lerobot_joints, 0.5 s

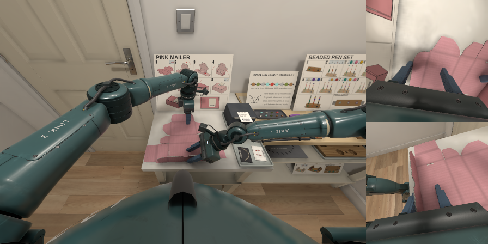R joints 86 44 -118 116 -79 22 -36, 363 -30 17, -1 72 -70, 100 0 0, 40. L joints 85 -6 -98 39 -86 82 -41, 570 -24 40, -3 -1 -100, -100 -6 3, 71. Torso joints 348. Base. Head 0 46. Camera 109 0 477, 70 0 -72, 0 -100 0
{"right_j1.pos": 86.4, "right_j2.pos": 44.5, "right_j3.pos": -118.1, "right_j4.pos": 116.1, "right_j5.pos": -78.6, "right_j6.pos": 21.7, "right_j7.pos": -36.5, "right_grip.pos": 37, "left_j1.pos": 84.8, "left_j2.pos": -6.4, "left_j3.pos": -98.1, "left_j4.pos": 38.9, "left_j5.pos": -85.8, "left_j6.pos": 82.2, "left_j7.pos": -41.2, "left_grip.pos": 64, "t1.pos": 347.8, "forward.pos": 0.0, "left.pos": 0.0, "turn_left.pos": 0.0, "pan.pos": -0.1, "tilt.pos": 46.0}

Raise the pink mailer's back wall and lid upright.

{"right_j1.pos": 86.0, "right_j2.pos": 43.9, "right_j3.pos": -118.3, "right_j4.pos": 115.3, "right_j5.pos": -78.2, "right_j6.pos": 22.2, "right_j7.pos": -36.4, "right_grip.pos": 36, "left_j1.pos": 85.5, "left_j2.pos": -2.3, "left_j3.pos": -98.3, "left_j4.pos": 49.4, "left_j5.pos": -85.9, "left_j6.pos": 82.2, "left_j7.pos": -34.8, "left_grip.pos": 63, "t1.pos": 347.3, "forward.pos": 0.0, "left.pos": 0.1, "turn_left.pos": 0.0, "pan.pos": 0.0, "tilt.pos": 45.9}
